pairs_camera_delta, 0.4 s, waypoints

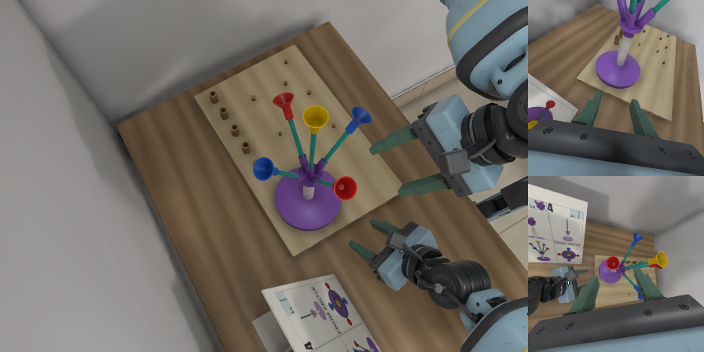R 178 -11 634, -57 25 78, -59 -79 -18, 62. L 195 114 887, -50 -25 83, 72 -65 23, 50. Base. Camera 973, -6 -39 -92

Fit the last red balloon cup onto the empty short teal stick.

R: position x=+3 y=-2 z=-5 rotation rx=-0.5 ry=+0.3 rz=+0.1 | L: position x=+5 y=+4 z=-4 rotation rx=+0.0 ry=+0.2 rz=+0.0 | base forward=+0 left=+0 turn_left=+0.0
